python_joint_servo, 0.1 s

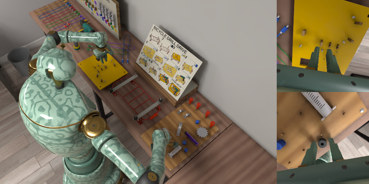R joints 104 94 -129 125 92 -77 92, 286 -430 21, 0 0 -100, -58 -81 0, 31. L joints 77 51 -76 103 115 -112 -8, 472 261 110, 0 0 -100, -100 9 0, 18. Torso joints 363. Base. Camera -129 -698 1349, 39 40 -83, 72 -70 0
right.servo_j([1.808, 1.643, -2.246, 2.174, 1.614, -1.351, 1.614])
right.gripper.move(0.031)
left.servo_j([1.349, 0.886, -1.327, 1.796, 2.013, -1.959, -0.143])
left.gripper.move(0.018)
torso.move(0.363)
base.move(0.000, 0.000, 0.000)

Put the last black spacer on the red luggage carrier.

right.servo_j([1.799, 1.634, -2.254, 2.168, 1.597, -1.326, 1.612])
